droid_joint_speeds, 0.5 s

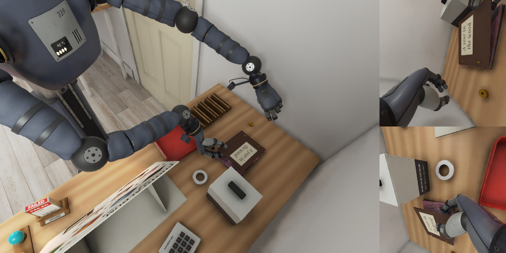R joints 47 3 -80 68 4 -65 -129, 635 53 62, 94 29 -20, -8 -37 -93, 18, tips 15 30 125, 23 64 126, 5 63 125, -10 40 65, -21 39 58. L joints 61 31 -70 45 95 -26 -72, 764 272 99, 48 18 -86, -54 84 -12, 15, tips 15 -32 125, 23 -62 126, 6 -61 125, -10 -40 66, -21 -39 60. Torso joints 762. Base. Camera 640 -339 743, -20 53 -82, 92 40 3

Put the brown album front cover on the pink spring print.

[0.06, -0.10, 0.18, -0.20, 0.41, -0.08, -0.15, 0.81, 0.000, 0.000, 0.000, 0.002, -0.001, 0.000, 0.000, 0.000, 0.000, 0.000, 0.000, 0.002, 0.000, 0.000, 0.000, -0.01, 0.23, -0.21, 0.49, -0.40, 0.11, 0.68, 0.84, 0.000, 0.000, 0.000, 0.000, 0.000, 0.000, 0.000, 0.000, 0.000, 0.000, 0.000, 0.000, 0.000, 0.000, 0.000, 0.000, 0.000, 0.000, 0.000]
